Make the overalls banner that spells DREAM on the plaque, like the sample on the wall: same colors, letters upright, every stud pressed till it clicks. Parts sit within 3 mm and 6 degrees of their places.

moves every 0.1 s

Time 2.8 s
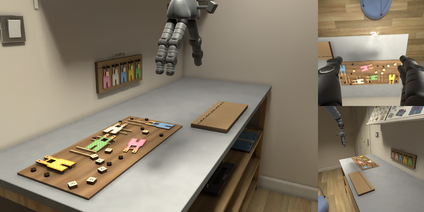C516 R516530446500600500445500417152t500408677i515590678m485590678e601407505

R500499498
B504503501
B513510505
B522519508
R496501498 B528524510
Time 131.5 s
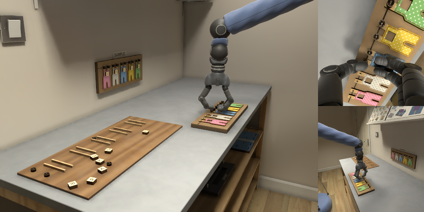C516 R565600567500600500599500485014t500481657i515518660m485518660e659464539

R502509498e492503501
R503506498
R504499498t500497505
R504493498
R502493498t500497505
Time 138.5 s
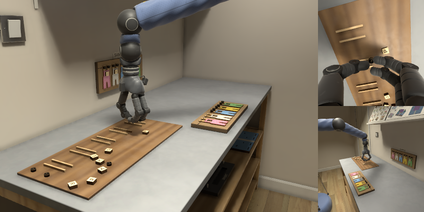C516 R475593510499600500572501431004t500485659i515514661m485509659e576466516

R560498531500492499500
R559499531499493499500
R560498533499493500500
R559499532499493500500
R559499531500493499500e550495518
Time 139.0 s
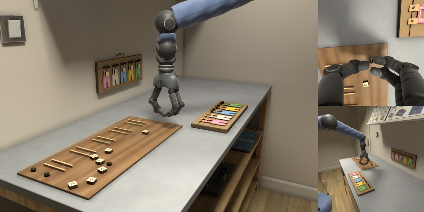C516 R510593529499600500582501443004t500485659i515514661m485509659e607463531

R558499530500492499500e550494516
R558497531500492499500e552496514
R558498531500493499500e551499511
R558499531500493499500e551498509
R555499529500494500500e548497506
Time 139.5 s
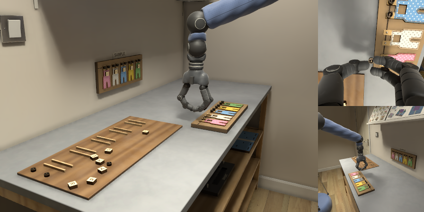C516 R541593546499600500589501455004t500485659i515514661m485509659e636460538

R547499524500495500500
R538501519500496499500
R524505512
R513507506500499499500
R505504502
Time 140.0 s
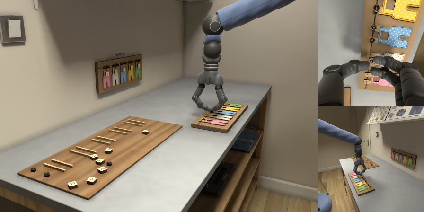C516 R556596554500600500591500459004t500485659i515514661m485509659e651460539

R502500500
hold
R501498498
hold
hold
R499499498
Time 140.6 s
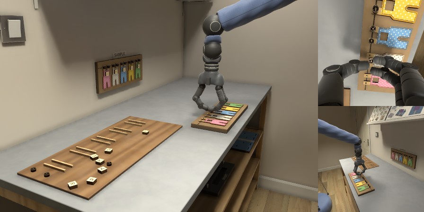C516 R556596554500600500591500459004t500485659i515514661m485509659e651460539

Rt500503499i500494497
R499498499
hold
hold
hold
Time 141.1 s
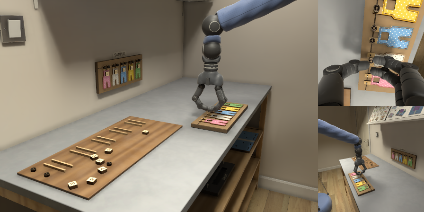C516 R555596554501600500591500459004t500485660i515514661m485509659e651460539

R501500502
R501502505
R501503504
R501503502
R501502500
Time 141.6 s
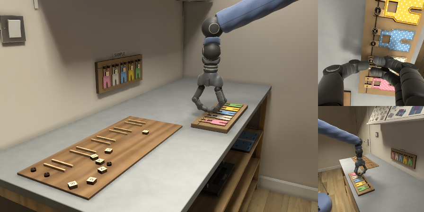C516 R556598556501600500591499459004t500485660i515514661m485509659e650461539

R501502499
R500502499
R500501499
hold
R501499498
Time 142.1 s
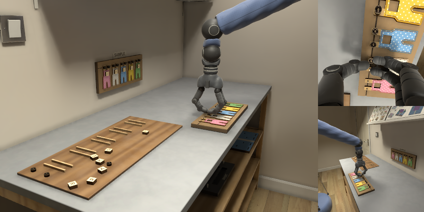C516 R556600557501600500591499459004t500485660i515514661m485509659e650462539

hold
hold
R500498499
hold
Rt500502499i500497499
R500499499t500499500i500499500
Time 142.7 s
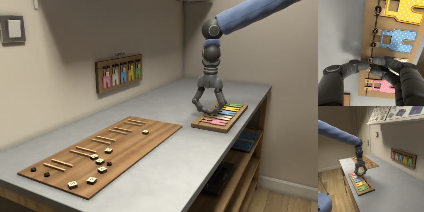C516 R556600557501600500591500459004t500485660i515513661m485509659e650462539

Rt500498500i500502500m500502500
R501498498t500497500i500503500m500503500
R501497498t500496500i500505500m500505500
R500495499t500496500m500507501
R500494499t500498499m500506501
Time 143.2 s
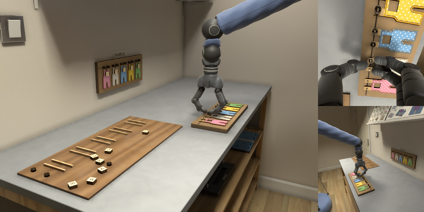C516 R556600557500600500591500459013t500481660i515518661m485514659e650462539

R502494499
R505495499i500500499
R509496499m500501500
R511498498
R509500498
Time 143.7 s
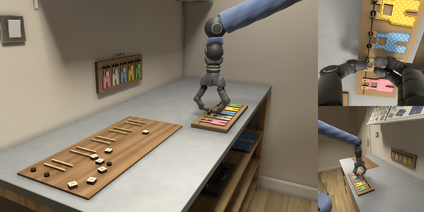C516 R559598557500600500591500459016t500480659i515518660m485517660e654461539

R506502499t500501500
R503504499
R501506499
R501508499500500500500
R502509498
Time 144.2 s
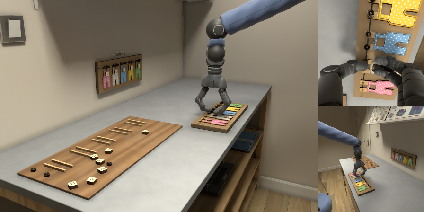C516 R560600557500600500591500459013t500482656i515518660m485518660e655462539

R503508498t500498503
R503504498
R503496498t500497505e497498499
R503493498t500497505e498497500
Rt500497504e498497501
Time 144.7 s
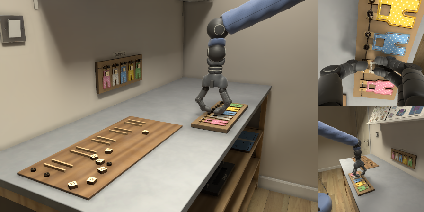C516 R560599557500600500591500459015t500481659i515518660m485518660e655461539

hold
R500497498t500499501
hold
R499494498t500501499
R497487496t500501498
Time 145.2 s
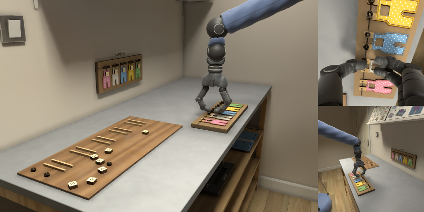C516 R560598557500600500591500459017t500479661i515518660m485518660e655460539

R489484487
R476487475t500501499
R463491464
R455496457e457501498
R453498454e452501496
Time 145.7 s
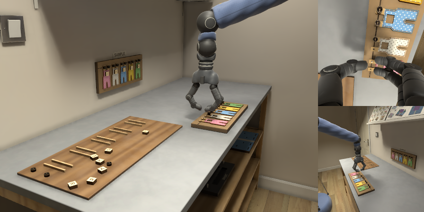C516 R546593543500600500591500459015t500480659i515518660m485518660e643459538

R453499454e451503494
R454498454e451504492
R454498453e452505491
R453497454e450504488
R452499453e447504485
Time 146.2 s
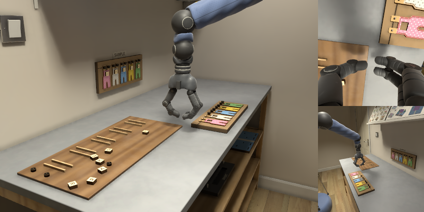C516 R520593519501600500591500459015t500480659i515518660m485518660e616460534

R451499453
R452498453
R454499454
R453498454
R453498453e448504473
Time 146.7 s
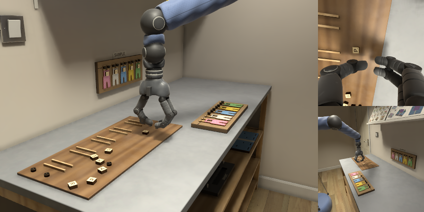C516 R494593494501600500591499459015t500480659i515518660m485518660e588463523

R454499454
R452498453
R454499454
R453498454
R453498454
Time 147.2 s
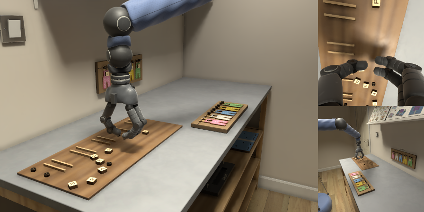C516 R468593469501600499591499459015t500480659i515518660m485518660e561466505

R454498454501500501500e454507456
R453498453e456505452
R452498453
R453499454
R454499454
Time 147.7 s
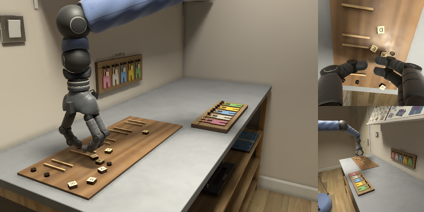C516 R442593445501600500591499459015t500480659i515518660m485518660e538469478

R456499456
R461502461
R469508469
R479512479
R490514491
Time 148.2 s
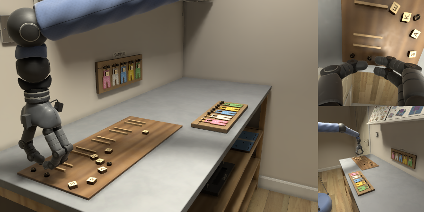C516 R424596427501600500591499459015t500480659i515518660m485518660e523475450

R498511498
R502505500
hold
R501498499
hold
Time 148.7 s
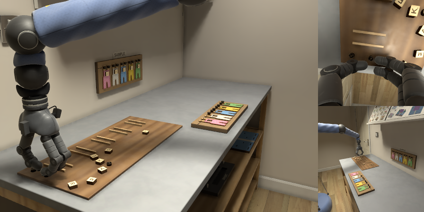C516 R422600426500600500591500460015t500480659i515518660m485518660e523477449

R500501499
R501505499
R501507498
R500506498
R500504499
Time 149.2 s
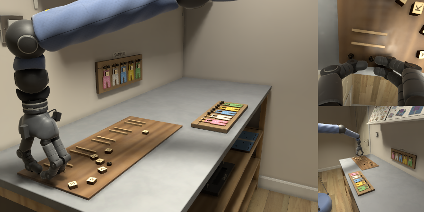C516 R422603426500600500591500459015t500480659i515518660m485518660e523479448

R501502499
R501501499t500505499i500495500m500495500
R501501499
Rt500505500i500495500m500495500
Rt500504500i500495500m500495500
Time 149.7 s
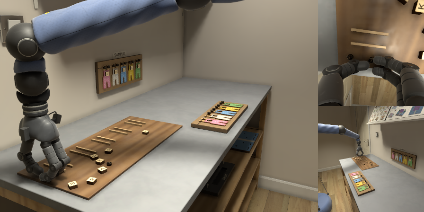C516 R422604426500600500591500459007t500485659i515514660m485513660e523480447

Rt500498500i500499500m500495500
Ri500500499m500495500
Rt500501499i500498499m500500499
Rt500504499i500497499m500500499
Rt500505498m500500499
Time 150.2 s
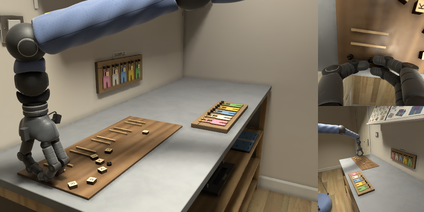C516 R422604426500600500591500459005t500484659i515513660m485509659e523480447

R503499499i500496498
hold
R502499500
hold
hold
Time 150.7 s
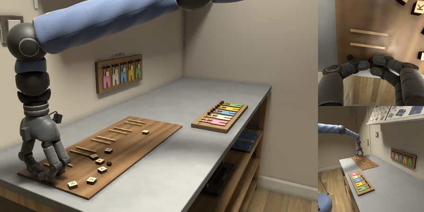C516 R422604426500600500591500459004t500485659i515514660m485509659e523480448

R501492499
R502485500
R509476507
R520472517e512478532
R534478532e520469547
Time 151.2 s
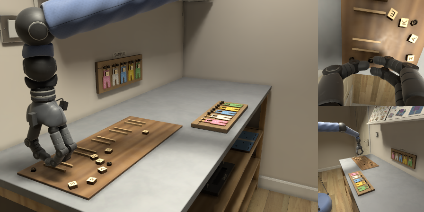C516 R428594431499600501591501459004t500485659i515514660m485509659e526473457

R546490542e528476556
R551497547e534487559
R551499547
R550498546
R550498546
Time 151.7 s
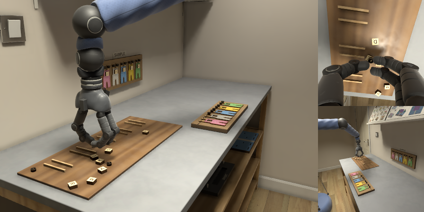C516 R454593456499600501591501459004t500485659i515514660m485509659e546463489

R550499545
R550500545e542495541
R550499545e544495539
R550498546e546494537
R549499545e548502535
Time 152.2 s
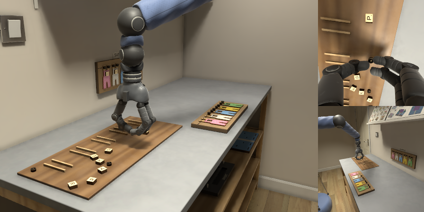C516 R481593481499600500591501460004t500485659i515514660m485509659e571459512

R548499544e549504533
R549499544
R548498544
R550499545
R550499545
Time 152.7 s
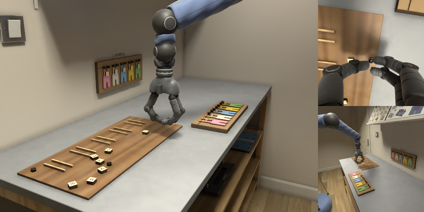C516 R507593506499600500591501459004t500485659i515514660m485509659e600459528

R549499545e550498518
R550499546e551497516
R549497545e549497513
R550498545e549498511
R547499543e547499509
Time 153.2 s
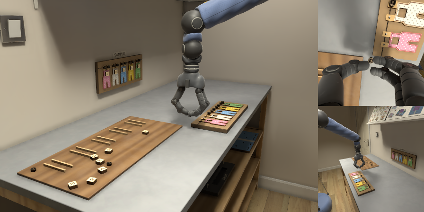C516 R531593528499600500591501460004t500485659i515514660m485509659e628457536

R547499543e546502507
R540499536e536501504
R534502529500500499500
R521503519
R511506510
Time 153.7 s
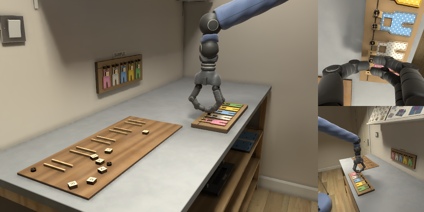C516 R551595547500600500591500460004t500485659i515514660m485509659e647457539

R505505504
hold
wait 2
R500498498
hold
R499498498
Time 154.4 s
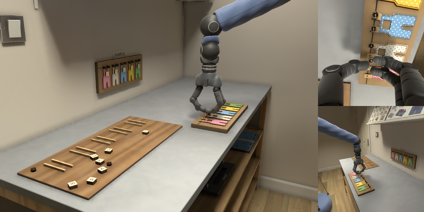C516 R552596548500600500591500459004t500485659i515514660m485509659e648458539

R499498498
hold
hold
R501500502
R501502504
R501503504
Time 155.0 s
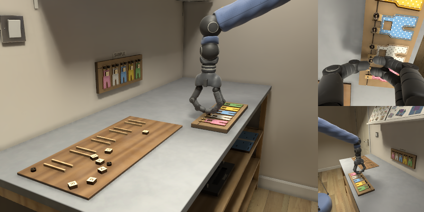C516 R552597549500600500591500460004t500485659i515514660m485509659e647458539

R501503502
R501502500
R500501499
R500501499
R500502499
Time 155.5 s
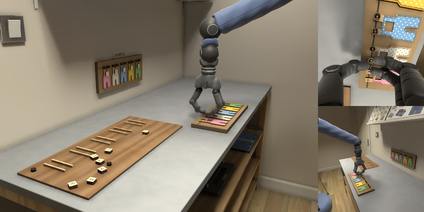C516 R552599550500600500591500460004t500485659i515514660m485509659e647459539

hold
hold
hold
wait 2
R501498499
hold
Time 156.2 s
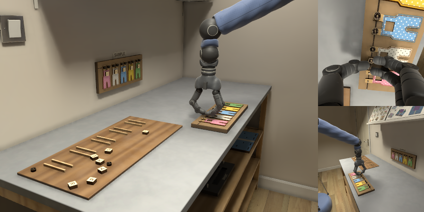C516 R552600550500600500591500459004t500485659i515514660m485509659e647460539

hold
hold
Rt500502499i500497499
R501499499t500499500i500499500
Rt500498500i500502500m500502500
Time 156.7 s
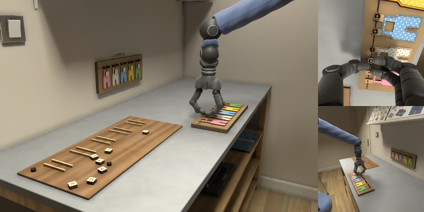C516 R553600550500600500591500459004t500484659i515514660m485509659e647460539

R500498499t500497500i500503500m500503500
R500496499t500496500i500505500m500508500
R500495498m500507501
R501494498i500502500m500506501
R503494499
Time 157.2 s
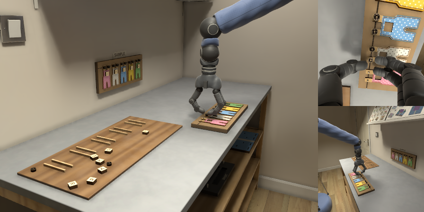C516 R553599550500600500591500459015t500480659i515518661m485517660e647459539

R507496499
R511497499
R511499499
R508500499
R504503499
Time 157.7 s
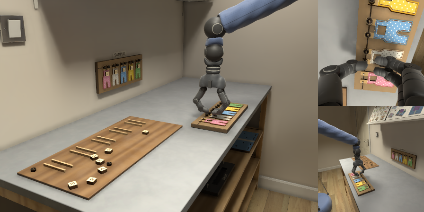C516 R557598550500600500591500459015t500480659i515518661m485518660e652459539

R501505499
R500507498e494504500
R501509498e496503501
R502508498e494503500
Rt500498504
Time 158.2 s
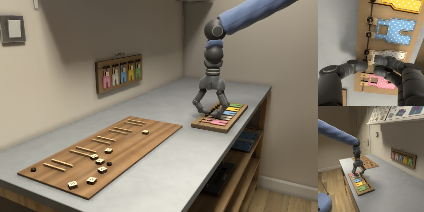C516 R556600550499600501591501459014t500482655i515518661m485518660e651460539

R503499498t500498505
R503493498
R502493498t500498505
Rt500498503
R501497498500500500500t500500499
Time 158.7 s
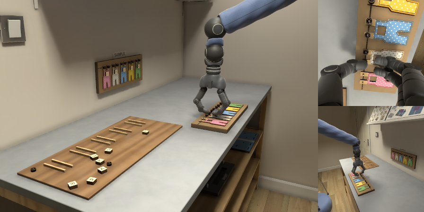C516 R557599550500600500591500459016t500480661i515518661m485518660e652459539

hold
R500497499t500501498
R498491497
R494485494
R481485483
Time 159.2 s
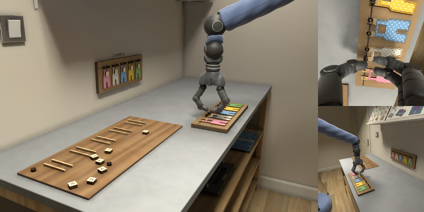C516 R555595549500600500591500459015t500480659i515518661m485518660e652458539

R467488472
R457494464e457500497
R451497460e450500495
R450498458e448500493
R450498458
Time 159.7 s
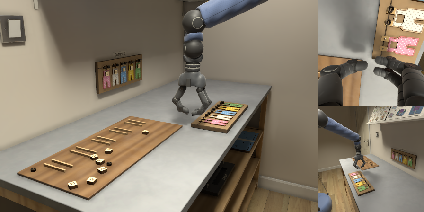C516 R530593529500600500591500459015t500480659i515518661m485518660e630456537

R451499458
R450498458
R450498459e447506483
R449498458e447504481
R449497458e447505478
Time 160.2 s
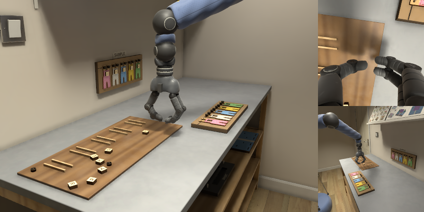C516 R503593507500600500591500459015t500480659i515518661m485518660e601458529

R450497458e448505476
R451499459
R450499458
R450499458
R449498458
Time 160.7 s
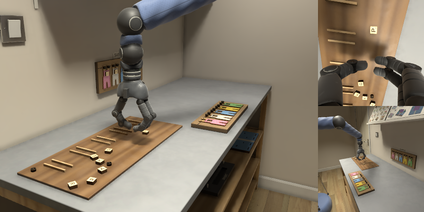C516 R475593485500600500591499459015t500480659i515518661m485518660e573461514

R450498458e451506462
R451498458
R450498458
R450498458
R450499458
